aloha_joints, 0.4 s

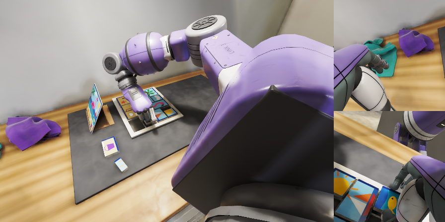R joints -41 119 57 83 122 -105 -128, 406 -385 37, -12 -15 -98, -86 51 3, 24, tips 16 20 106, 16 74 108, 7 44 64, -11 42 57. L joints 121 14 -63 113 56 -116 81, 484 -31 206, 0 0 -100, -100 0 0, 96, tips 15 12 123, 21 -106 124, 4 -106 125, -13 -107 122. Torso joints 314. Base. Head -61 40. Camera 158 -74 404, 38 -67 -64, -87 -49 0
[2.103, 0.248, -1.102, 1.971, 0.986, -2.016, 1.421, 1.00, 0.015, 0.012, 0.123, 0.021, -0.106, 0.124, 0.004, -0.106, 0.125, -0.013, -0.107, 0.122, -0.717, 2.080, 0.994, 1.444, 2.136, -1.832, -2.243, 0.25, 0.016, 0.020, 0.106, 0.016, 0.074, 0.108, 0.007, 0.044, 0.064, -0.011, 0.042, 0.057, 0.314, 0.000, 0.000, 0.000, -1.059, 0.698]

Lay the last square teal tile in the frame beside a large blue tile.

[2.104, 0.248, -1.102, 1.971, 0.986, -2.016, 1.421, 1.00, 0.015, 0.012, 0.123, 0.021, -0.106, 0.124, 0.004, -0.106, 0.125, -0.013, -0.107, 0.122, -0.737, 2.115, 0.977, 1.433, 2.122, -1.824, -2.212, 0.09, 0.016, 0.023, 0.105, 0.017, 0.070, 0.107, 0.007, 0.044, 0.064, -0.011, 0.042, 0.057, 0.314, 0.000, 0.000, 0.000, -1.058, 0.698]
